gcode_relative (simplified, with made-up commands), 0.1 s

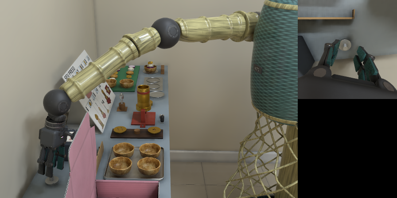R 1026 137 65, 19 8 -98, 54 82 17, 52. Base. Camera 938 1152 735, -22 -89 -40, -97 24 -1

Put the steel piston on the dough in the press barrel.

G4 P0
